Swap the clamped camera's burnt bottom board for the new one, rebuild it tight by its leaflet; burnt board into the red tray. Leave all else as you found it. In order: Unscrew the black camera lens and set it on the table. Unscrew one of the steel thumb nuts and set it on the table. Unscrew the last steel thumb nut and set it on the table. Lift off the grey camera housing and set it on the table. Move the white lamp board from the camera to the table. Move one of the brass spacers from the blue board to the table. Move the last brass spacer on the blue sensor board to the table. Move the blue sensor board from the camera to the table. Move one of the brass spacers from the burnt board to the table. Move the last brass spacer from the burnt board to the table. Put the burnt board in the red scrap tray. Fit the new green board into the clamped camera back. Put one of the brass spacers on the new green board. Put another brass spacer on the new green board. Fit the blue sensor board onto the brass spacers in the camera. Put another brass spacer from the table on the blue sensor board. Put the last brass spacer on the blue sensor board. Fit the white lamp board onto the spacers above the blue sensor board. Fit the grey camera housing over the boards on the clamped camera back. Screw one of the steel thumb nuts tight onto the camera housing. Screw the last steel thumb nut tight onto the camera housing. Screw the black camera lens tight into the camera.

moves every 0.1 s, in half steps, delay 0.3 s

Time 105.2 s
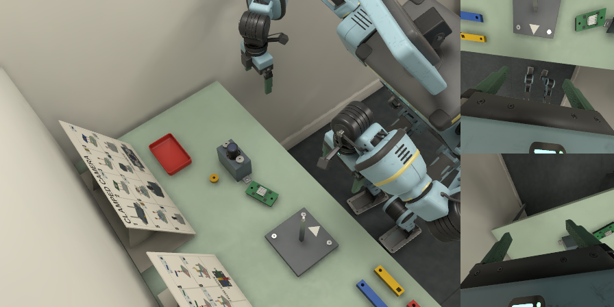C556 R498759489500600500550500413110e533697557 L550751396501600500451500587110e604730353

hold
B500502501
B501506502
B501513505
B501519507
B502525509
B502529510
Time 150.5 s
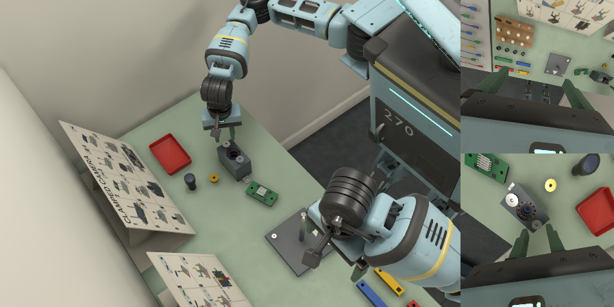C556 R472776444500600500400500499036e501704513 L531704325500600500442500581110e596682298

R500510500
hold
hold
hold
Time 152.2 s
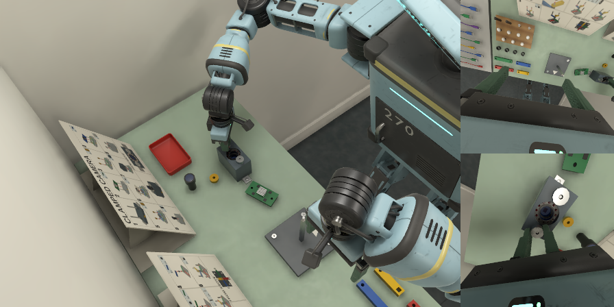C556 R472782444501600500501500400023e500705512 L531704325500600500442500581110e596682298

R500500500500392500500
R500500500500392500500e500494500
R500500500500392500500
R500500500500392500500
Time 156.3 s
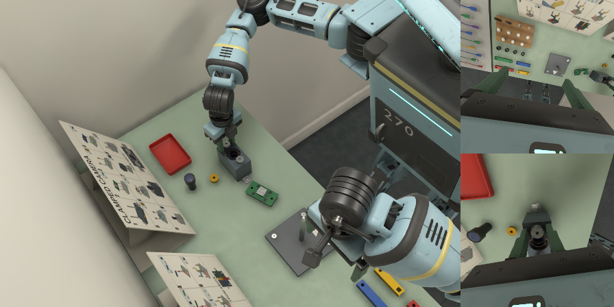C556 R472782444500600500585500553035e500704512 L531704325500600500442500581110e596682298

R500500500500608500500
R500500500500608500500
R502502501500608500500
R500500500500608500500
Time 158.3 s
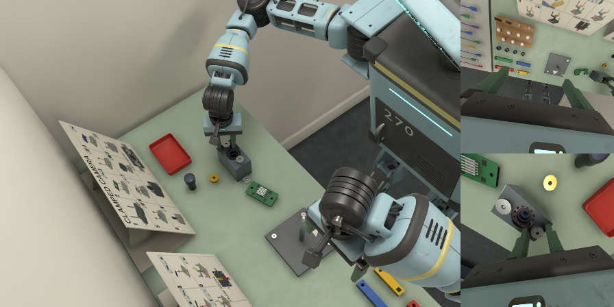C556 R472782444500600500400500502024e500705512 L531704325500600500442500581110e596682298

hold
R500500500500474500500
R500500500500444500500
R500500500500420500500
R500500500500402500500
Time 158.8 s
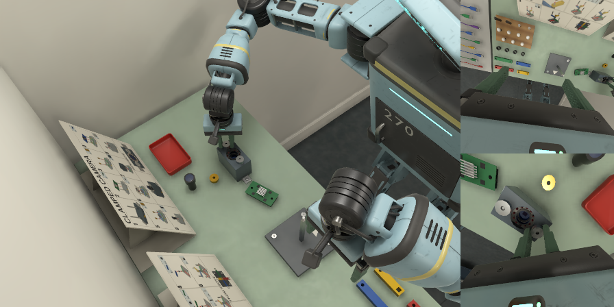C556 R472782444500600500400500495024e500705512 L531704325500600500442500581110e596682298

R500500500500394500500
R500500500502392501500e498494499
R500500500502392501500
R500500500500394500500
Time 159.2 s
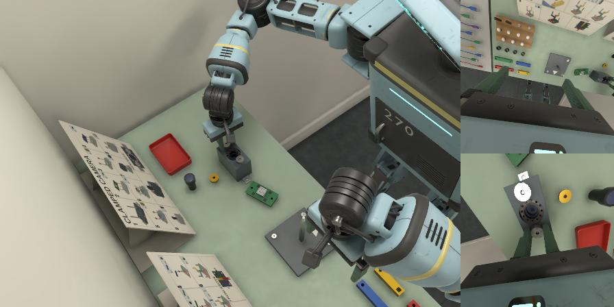C556 R472782444500600500427500432024e500706513 L531704325500600500442500581110e596682298

R500500500500392500500
R500500500500392500500
R500500500500392500500e499494497
R500500500500392500500
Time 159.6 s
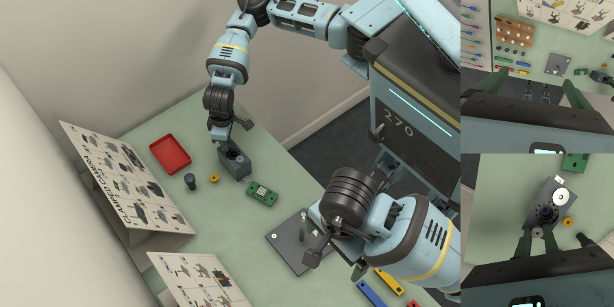C556 R472782444500600500501500400024e500705512 L531704325500600500442500581110e596682298

R500500500500392500500
R500500500500392500500
R500500500500392500500
R500500500500392500500e498494499
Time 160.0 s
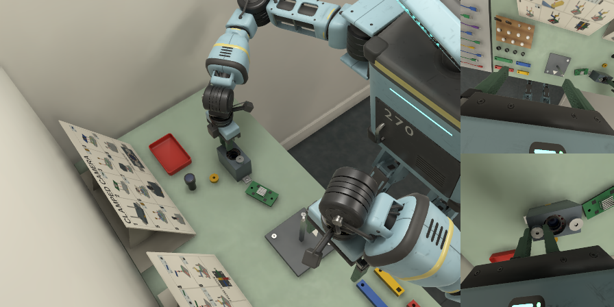C556 R472782444501600500574499433024e500705512 L531704325500600500442500581110e596682298

R500500500499392502500
R500500500499392502500
R500500500499392502500
R500500500499392502500
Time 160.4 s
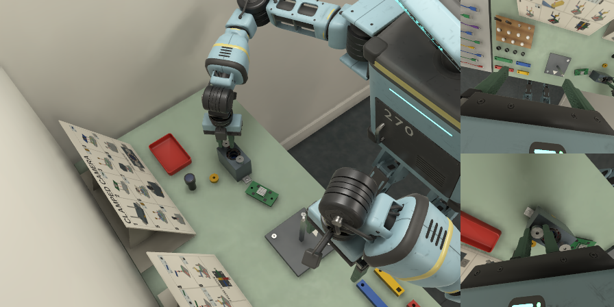C556 R472782444501600500600499508024e500704512 L531704325500600500442500581110e596682298

R500500500499392502500e500494500
R500500500499392502500
R502500501499390502500
R502500501500392500500
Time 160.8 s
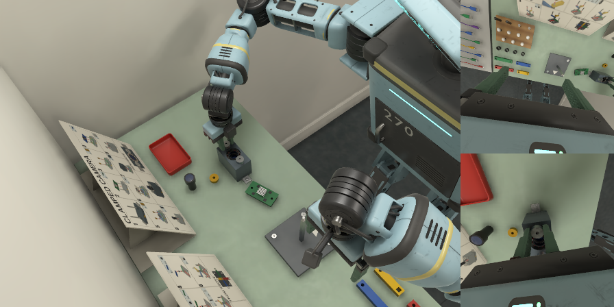C556 R472782444501600500553499585024e500704512 L531704325500600500442500581110e596682298

R502500501500392500500
R502500501500392500500e500494500
R502500501500392500500
R502500501500396500500
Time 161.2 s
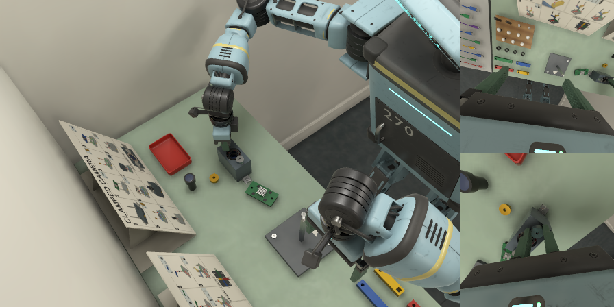C556 R472782444500600500483500599024e500704512 L531704325500600500442500581110e596682298

R502500501500422500500
R502500501500452500500
R502500501500478500500
hold
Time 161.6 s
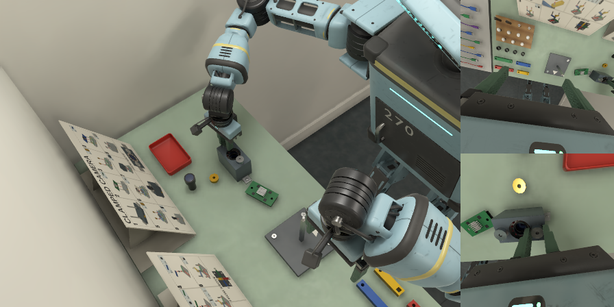C556 R472782444500600500420500559024e500704512 L531704325500600500442500581110e596682298

hold
R502500501500500500512
hold
hold
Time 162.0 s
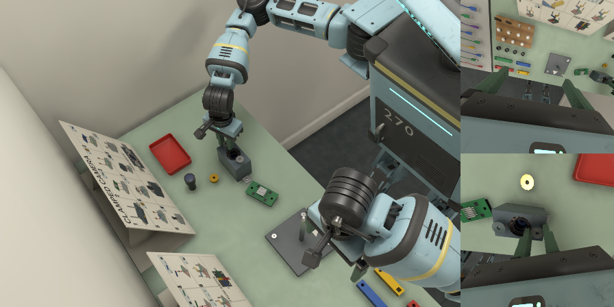C556 R472782444500600500416500554024e500704512 L531704325500600500442500581110e596682298

hold
R498500499500504500500
R498500499500526500500
R500502500500552500500
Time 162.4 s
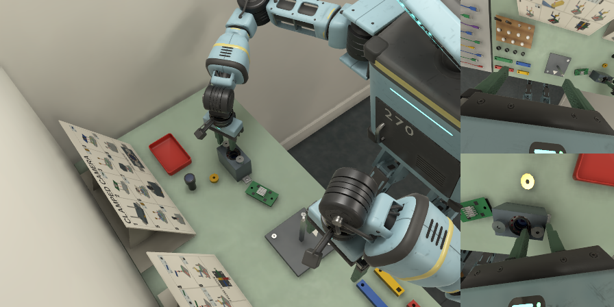C556 R472782444500600500416500554036e500704512 L532704325500600500442500581110e596682298

R500502500500578500500
R500500500500598500500e498496499
R500500500500606500500
R500500500500606500500
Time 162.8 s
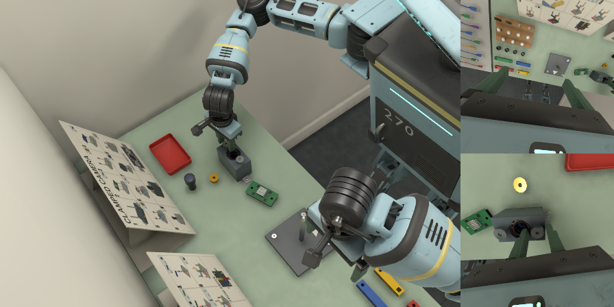C556 R472782444501600500450500586036e500704512 L531704325500600500442500581110e596682298

R500498500500606500500
R500500500500608500500
R500502500500608500500e500496500
R500500500500608500500
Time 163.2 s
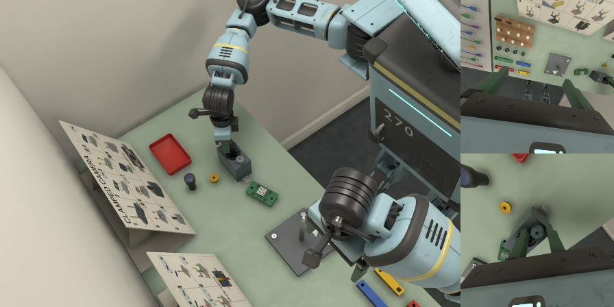C556 R472782444500600500519500598036e500704512 L531704325500600500442500581110e596682298

R498498499500606500500
R500502500501606498500
R500500500500606500500
R500500500500608500500
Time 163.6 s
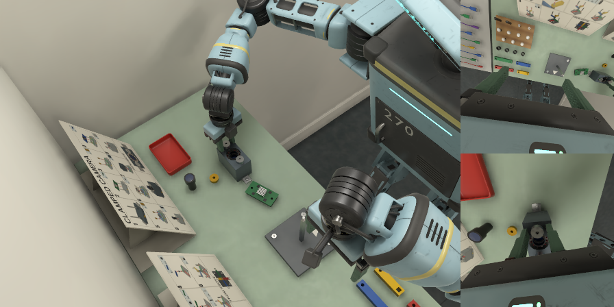C556 R472782444500600500590500544036e500704512 L531704325500600500442500581110e596682298

R500500500500608500500e500496500
R500500500500608500500
R500500500500608500500
R502502501500606500500
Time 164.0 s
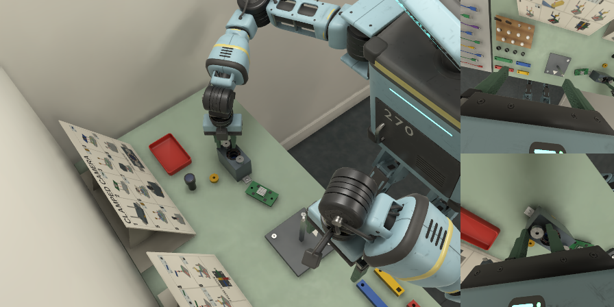C556 R472782444500600500593500464036e500705512 L531704325500600500442500581110e596682298

R500498500500608500500
R500500500498608499500e500496500
R500500500498608499500
R500500500500608500500
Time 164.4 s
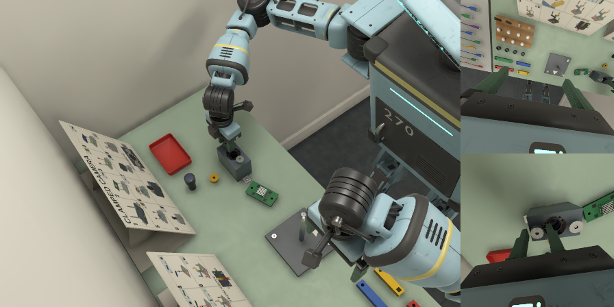C556 R472782444500600500536500407036e500705512 L531704325500600500442500581110e596682298

R500500500500608500500
R500500500500608500500
R500500500500606500500e498498499
R500500500500608500500
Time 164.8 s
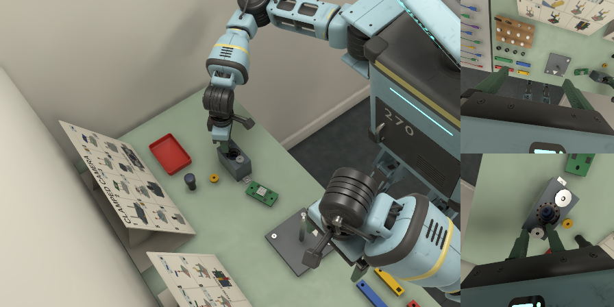C556 R472782444500600500466500406036e500705512 L531704325500600500442500581110e596682298

R500498500500608500500
R500498500500604500500
R500502500500578500500
R500502500500548500476
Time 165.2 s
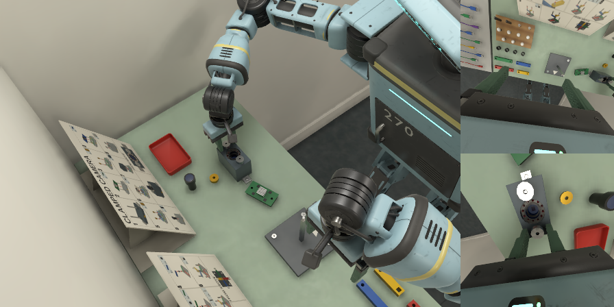C556 R472782444500600500404500470036e500705512 L531704325500600500442500581110e596682298

R500500500500522500500
hold
hold
hold
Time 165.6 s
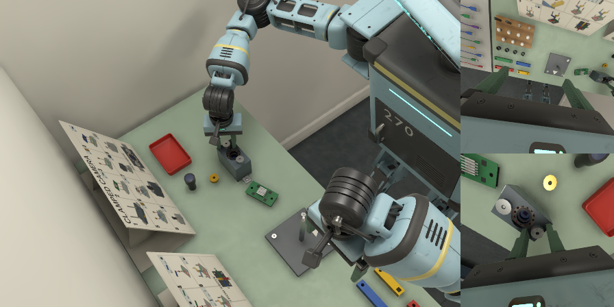C556 R472782444500600500400500502036e500706512 L531704325500600500442500581110e596682298

hold
hold
hold
hold
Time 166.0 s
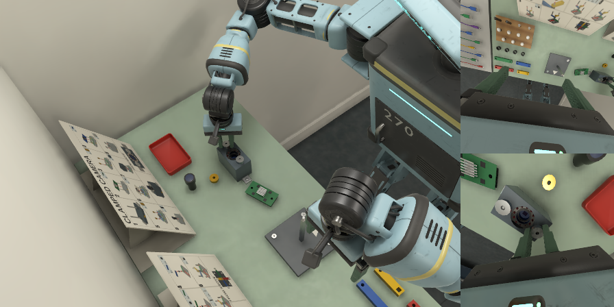C556 R472782444500600500400500501022e500706512 L531704325500600500442500581110e596682298

hold
R502500501
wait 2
R502500501500476500500
R502500501500448500500e500492500
R502500501500420500500
R502500501500400500500
R502500501500392500500
R502500501500392500500
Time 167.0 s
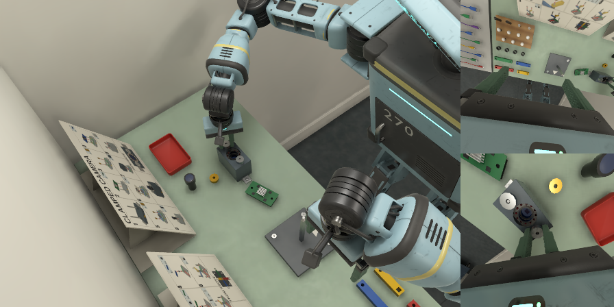C556 R472782444500600500406500466022e500705512 L531704325500600500442500581110e596682298

R502500501500392500500
R502500501500392500500e498490499
R502500501500392500500
R502500501500392500500
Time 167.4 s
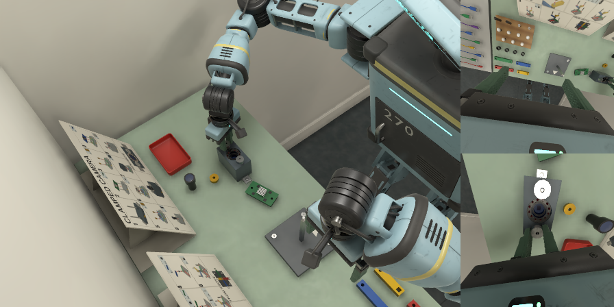C556 R472782444500600500461500408022e500706512 L531704325500600500442500581110e596682298

R502500501500392500500
R502500501500390500500
R502500501500390500500
R502500501500392500500
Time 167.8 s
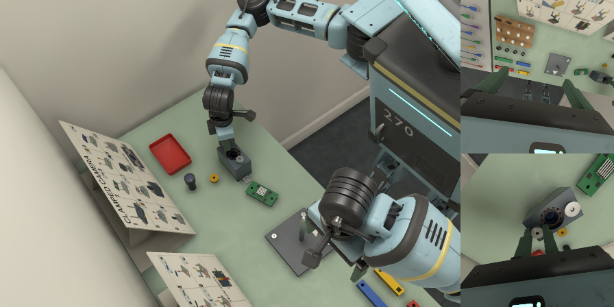C556 R472782444500600500540500409022e500705512 L531704325500600500442500581110e596682298

R502500501500394500500e500494500
R502500501500392500500
R502500501500392500500
R502500501499392502500
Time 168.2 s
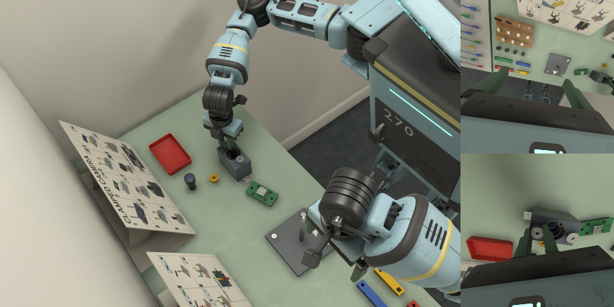C556 R472782444501600500597499477022e500705512 L531704325500600500442500581110e596682298

R502500501499392502500
R502500501500392500500e498494499
R502500501500390500500
R502500501499392502500
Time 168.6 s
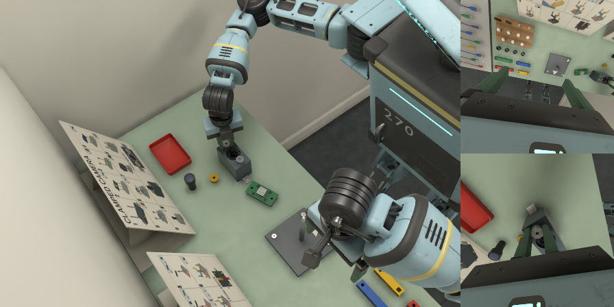C556 R472782444501600500588499547022e500705512 L531704325500600500442500581110e596682298

R502500501499392502500
R502500501500392500500
R502500501500392500500e500494500
R502500501500392500500
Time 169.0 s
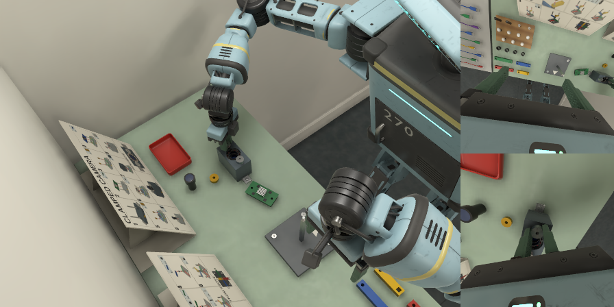C556 R472782444501600500514500599022e500704512 L531704325500600500442500581110e596682298

R502500501500392500500
R502500501500398500500
R502500501500422500500
R502500501500450500500
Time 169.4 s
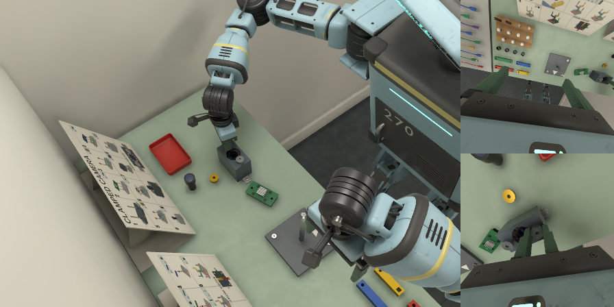C556 R472782444501600500445500584022e500704512 L531704325500600500442500581110e596682298

R502500501500478500500
R502500501500494500500
hold
hold
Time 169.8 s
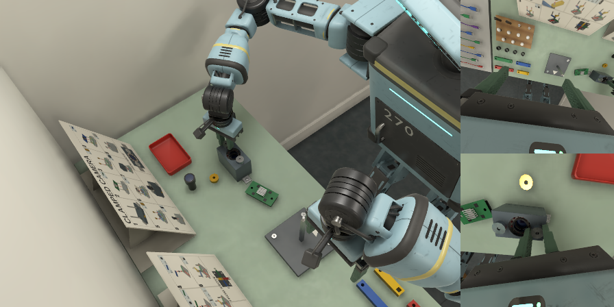C556 R472782444501600500416500555022e500704512 L531704325500600500442500581110e596682298

R502500501500500500514
hold
hold
hold
R498500499499516502500
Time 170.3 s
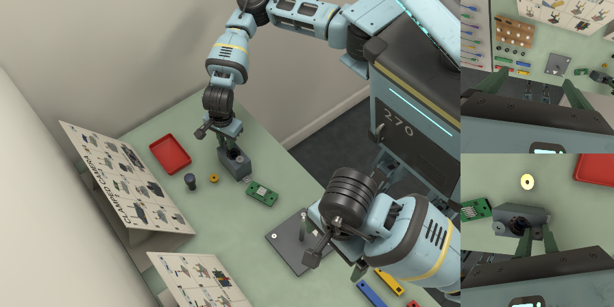C556 R472782444501600500416500554035e500704512 L531704325500600500442500581110e596682298

R500500500500538500500e500494500
R500500500500562500500
R498500499500580500500
R500502500500588500500
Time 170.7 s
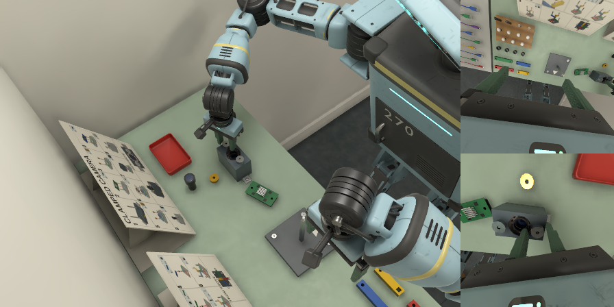C556 R472782444500600500421500561036e500704512 L531704325500600500442500581110e596682298

R500500500500590500500
R500500500500590500500
R500500500500590500500e498496499
R500500500500590500500
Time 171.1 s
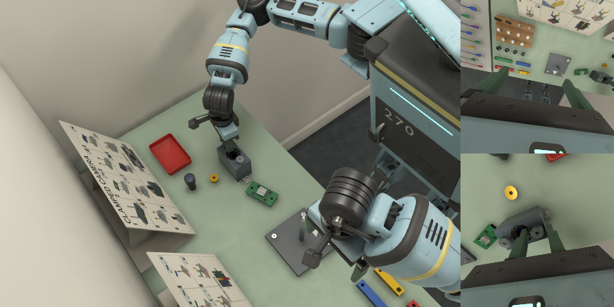C556 R472782444500600500470500595036e500704512 L531704325500600500442500581110e596682298

R500498500500592500500
R500498500500590500500
R500502500500590500500
R500502500500590500500
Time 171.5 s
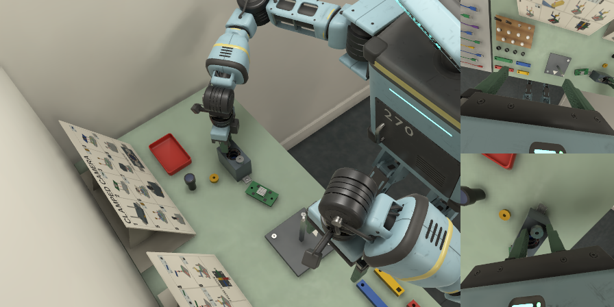C556 R472782444500600500546500589036e500704512 L531704325500600500442500581110e596682298

R500500500500590500500e500496500
R500500500500578500500
R500500500500556500500
R500500500500534500475
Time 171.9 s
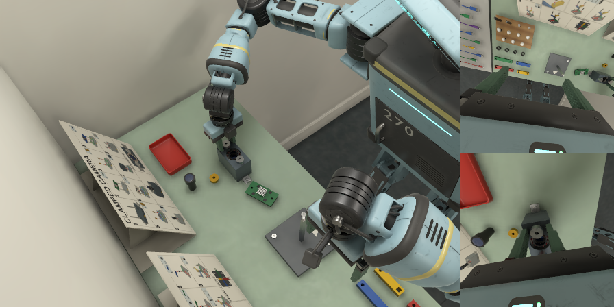C556 R472782444500600500588500547036e500704512 L531704325500600500442500581110e596682298

hold
hold
hold
hold
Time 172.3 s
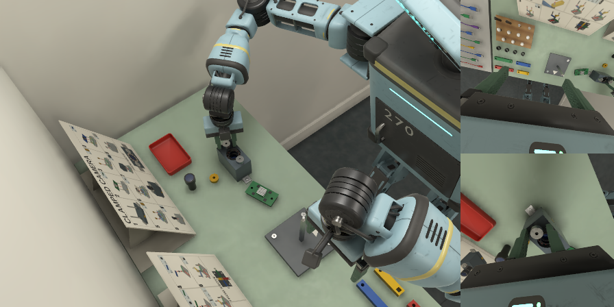C556 R472782444500600500599500512024e500704512 L531704325500600500442500581110e596682298

hold
R502500501500476500500
R502500501500448500500
R502500501500428500500
R502500501500414500500
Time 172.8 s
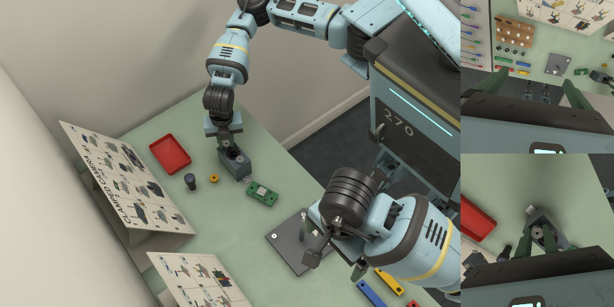C556 R472782444500600500599500514022e500704512 L531704325500600500442500581110e596682298

R502500501500408500500e499496497
R502500501500408500500
R502500501500408500500
R502500501500408500500
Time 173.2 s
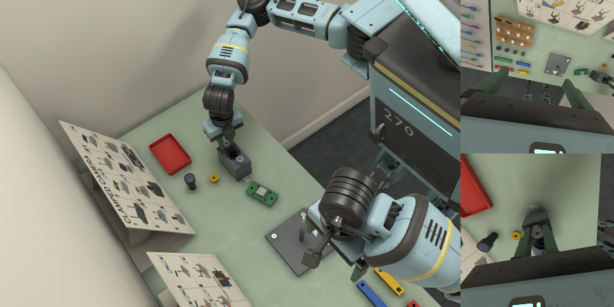C556 R472782444500600500576500565022e500704512 L531704325500600500442500581110e596682298

R502500501500410500500
R502500501500408500500e498492499
R502500501502408501500
R502500501502408501500
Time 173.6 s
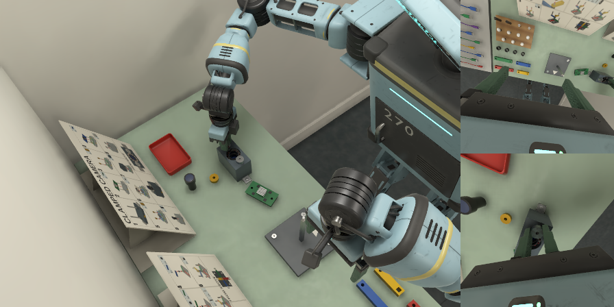C556 R472782444500600500516500599022e500704512 L531704325500600500442500581110e596682298

R502500501500408500500
R502500501500414500500
R502496501500434500500
R502494501500456500500
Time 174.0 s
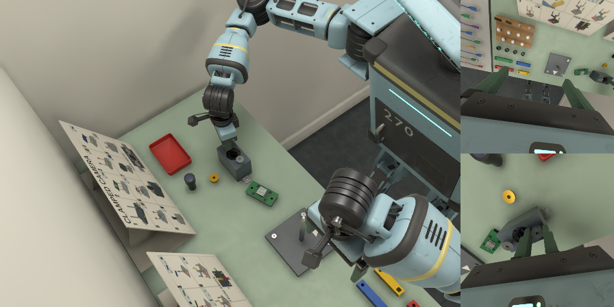C556 R472782444500600500448500586022e500703512 L531704325500600500442500581110e596682298

R502496501500478500500
hold
hold
R502486501
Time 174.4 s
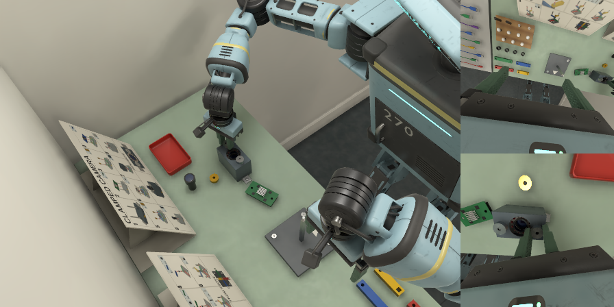C556 R472781444500600500417500555022e500704512 L531704325500600500442500581110e596682298

R502468501501506498500
R504446499501536498500
R508430494500568500500e506480508
R522426486500584500500e502478505
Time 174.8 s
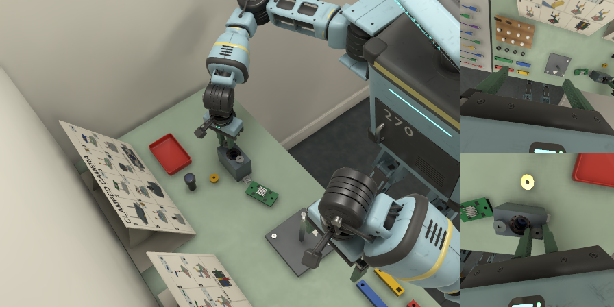C556 R472779444500600500416500555022e500703513 L531704325500600500442500581110e596682298

R537430479500592500500e500482500
R552452474501590498500e496490494
R558470467500584500500e492492487
R563500467501582498500e488498481
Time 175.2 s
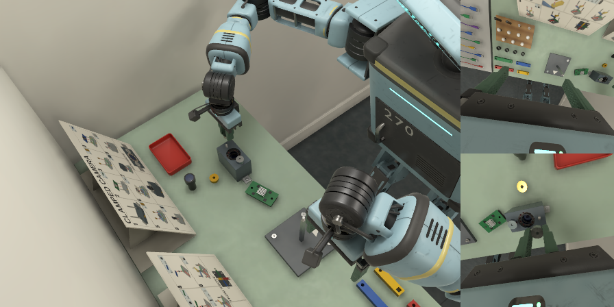C556 R476764442500600500455500589022e501699514 L531704325500600500442500581110e596682298

R561520466500582500500
R558538467500584500500
R553550470498586499500
R548560472498590499500
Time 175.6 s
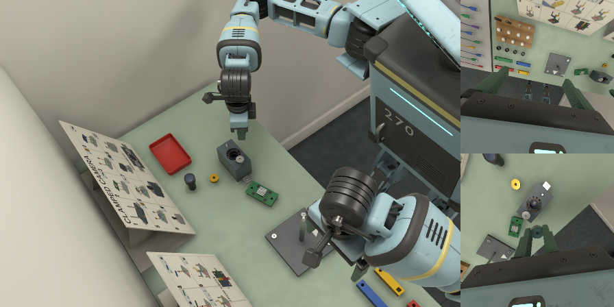C556 R491761434500600501525500597022e499698510 L531704325500600500442500581110e596682298

R541570479498592499500e484522467
R534578482498594499500
R524582485498596499500
R517582489500592500500
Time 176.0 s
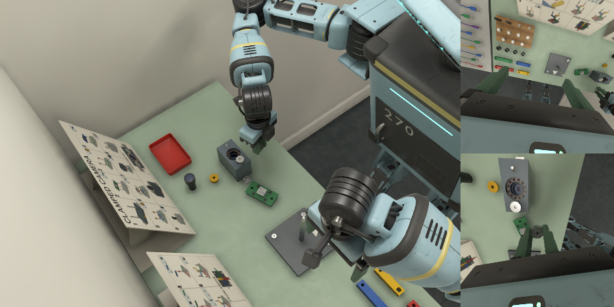C556 R500772429500600500575500566022e495703503 L531704325500600500442500581110e596682298

R510580495500586500500
R505570498500570500500
R503552499498538499500
R500534500e500510494
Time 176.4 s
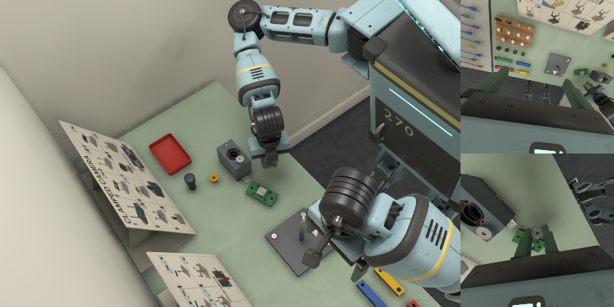C556 R506790426500600501600500502022e493712498 L531704325500600500442500581110e596682298

R500522500e498502493
R500512500500500500500
hold
hold
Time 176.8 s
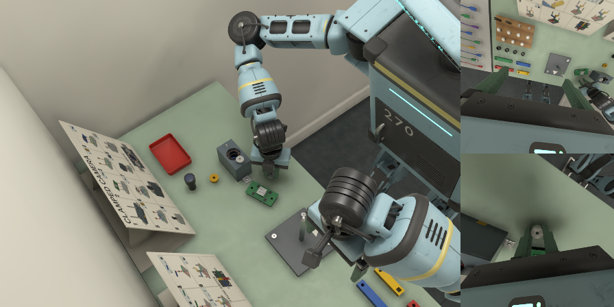C556 R506801426501600500597499478022e493716496 L531704325500600500442500581110e596682298

hold
R499502502500500500514
R499500502
hold
hold
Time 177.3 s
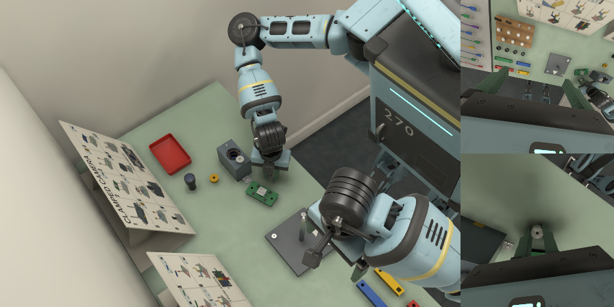C556 R506801426500600500597499478023e493716496 L531704325500600500442500581110e596682298

hold
hold
R500482500
R500462500500506500500
R500444500500536500500
